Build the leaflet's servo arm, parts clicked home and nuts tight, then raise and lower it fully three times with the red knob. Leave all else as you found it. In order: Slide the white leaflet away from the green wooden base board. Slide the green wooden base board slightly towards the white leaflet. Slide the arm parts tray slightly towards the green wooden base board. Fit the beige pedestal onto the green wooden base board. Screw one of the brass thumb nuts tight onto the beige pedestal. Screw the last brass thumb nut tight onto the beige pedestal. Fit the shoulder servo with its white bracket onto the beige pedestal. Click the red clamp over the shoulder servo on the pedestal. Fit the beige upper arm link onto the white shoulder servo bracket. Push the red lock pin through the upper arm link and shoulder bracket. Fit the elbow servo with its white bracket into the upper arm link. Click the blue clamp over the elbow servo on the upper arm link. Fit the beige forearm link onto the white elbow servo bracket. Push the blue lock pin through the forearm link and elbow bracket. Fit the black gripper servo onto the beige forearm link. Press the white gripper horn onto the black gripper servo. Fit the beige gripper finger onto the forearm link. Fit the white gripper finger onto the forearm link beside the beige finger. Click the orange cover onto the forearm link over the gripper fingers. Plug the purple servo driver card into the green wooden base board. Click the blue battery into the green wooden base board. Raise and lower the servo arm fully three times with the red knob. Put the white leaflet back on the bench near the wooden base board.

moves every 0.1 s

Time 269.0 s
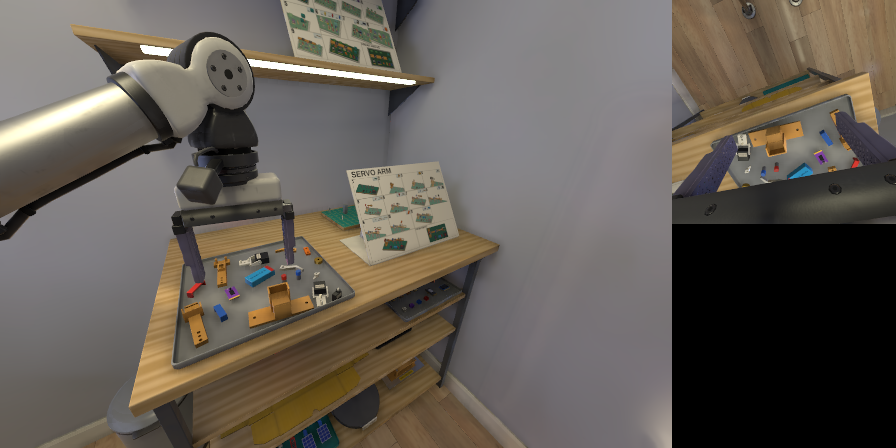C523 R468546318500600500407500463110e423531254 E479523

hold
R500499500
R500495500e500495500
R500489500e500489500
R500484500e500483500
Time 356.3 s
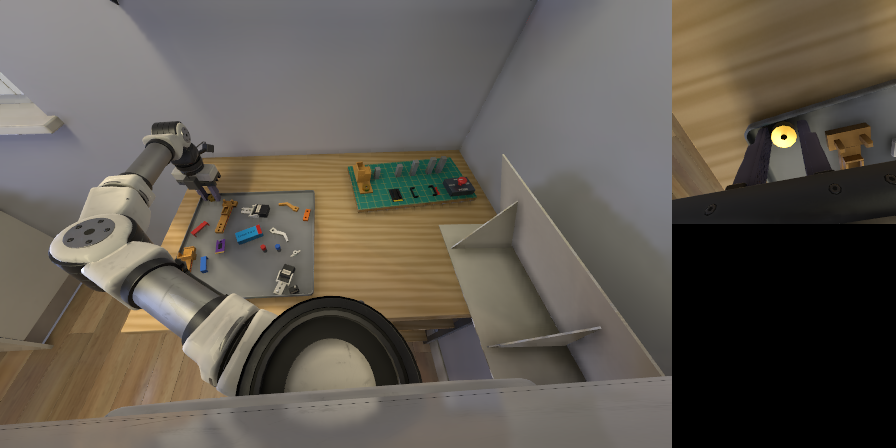C554 R398640377500600499600500495030e419571291 E497554

hold
R500500500500500500497
hold
R500500500500500500497
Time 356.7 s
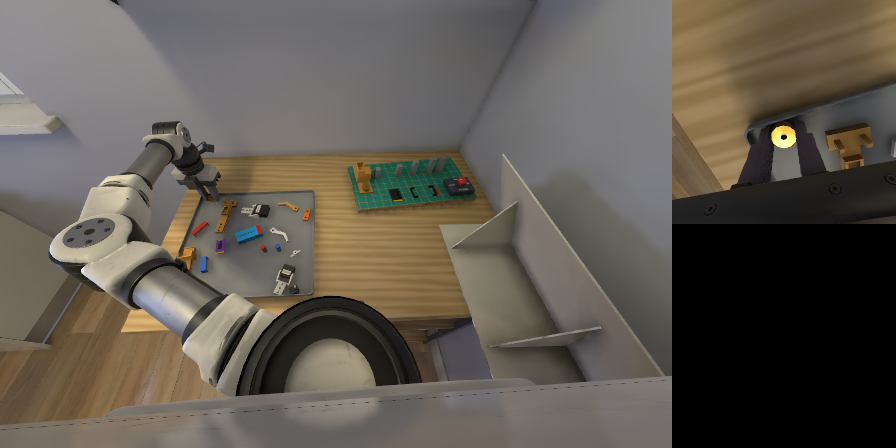C554 R398640377500600499600500495024e419571291 E497554

hold
R500500500500500500497
R500499500
R500493500
R501485501500499500500
R509477503500496500500
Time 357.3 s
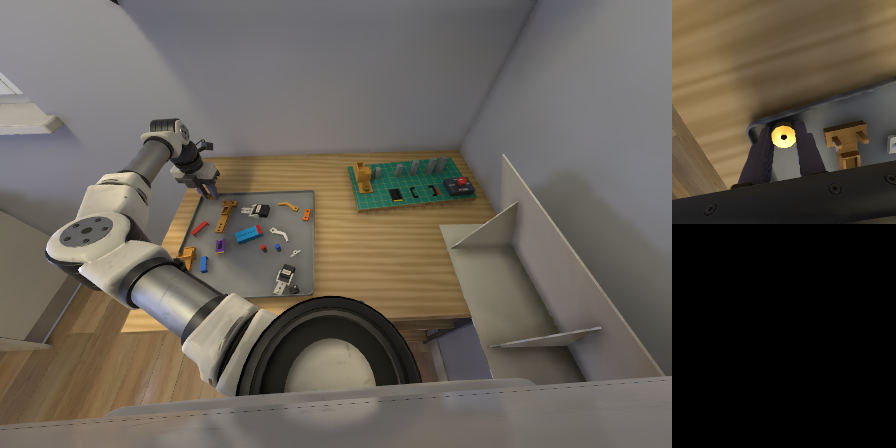C554 R398638377500600500600500496024e419570291 E497554

R521472506500492500500
R538473511500485500500
R553477515500479500500
R562483517500475500500
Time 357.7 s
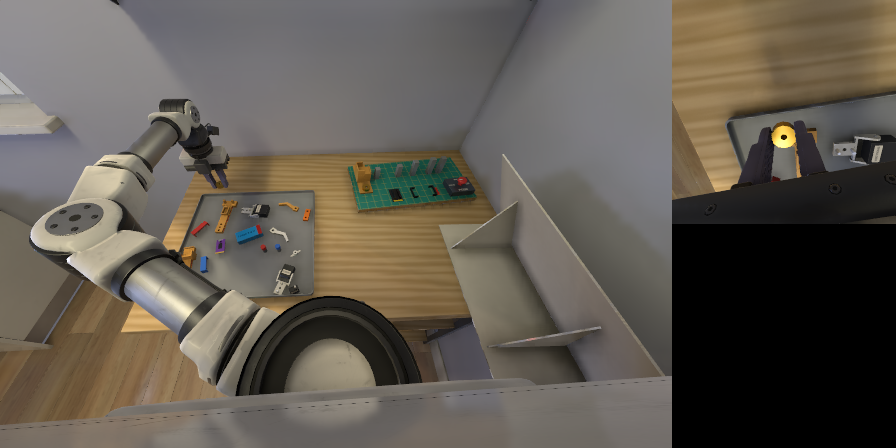C554 R412627381500600500599500515024e420563292 E497554

R565487518500474500500e510493515
R565490518500474500500e513494520
R565492518500473499500
R564492518500473499500
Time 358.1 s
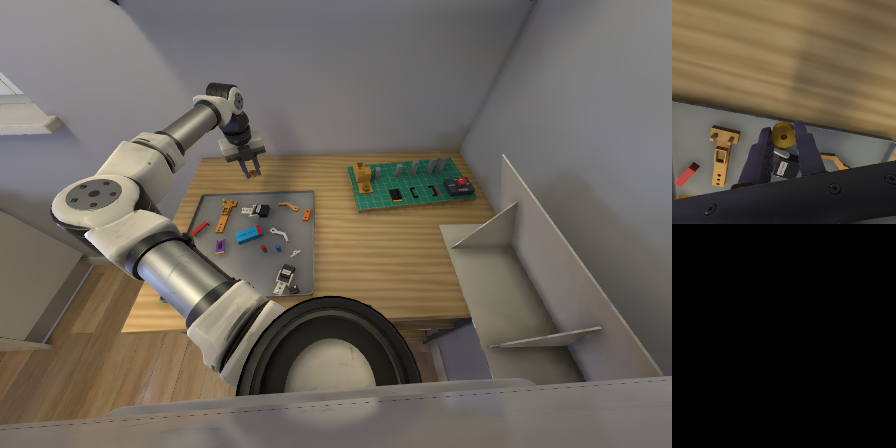C554 R438623388500600499587501550024e425560300 E497554

R565492518500473500500
R565492518500474500500
R565492518501474500500
R564491518501474500500
